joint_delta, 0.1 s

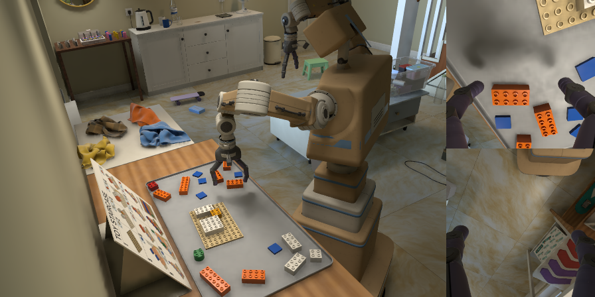R joints 154 22 -115 100 -84 53 69, 349 -214 272, 0 0 -100, 0 100 0, 126, tips 0 -74 146, 0 74 147. L joints -13 121 10 129 -64 16 0, 278 441 61, -1 2 -100, 77 63 1, 94, tips 0 56 146, 0 -55 147. Torso joints 353. Base. Camera -360 1306 814, 53 -69 -50, -82 -57 -8

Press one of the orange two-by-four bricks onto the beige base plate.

R500500501501501500502500i500500500 L426540560518551490550501t500501500i500500500 B500500500
